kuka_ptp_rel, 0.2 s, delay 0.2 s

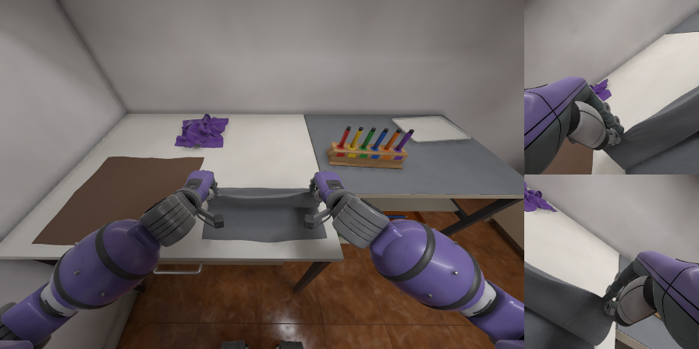R joints 37 45 -41 132 -5 -73 60, 467 -160 891, 35 -1 -94, 94 -1 35, 0, tips 16 47 121, 22 56 125, 4 54 124, -12 50 122. L joints 35 42 -38 132 -5 -73 55, 469 151 891, 35 0 -94, -94 1 -35, 0, tips 14 -39 125, 24 -48 125, 6 -50 125, -10 -43 56. Torso joints 445. Base. Head 0 49. Camera 158 0 1327, 66 0 -75, 0 -100 0

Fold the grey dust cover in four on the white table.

R: PTP_REL {A1 0.40, A2 -0.64, A3 -0.10, A4 -1.61, A5 0.44, A6 0.62, A7 -0.49}
L: PTP_REL {A1 0.52, A2 -0.59, A3 -0.07, A4 -1.61, A5 0.70, A6 0.44, A7 -0.57}
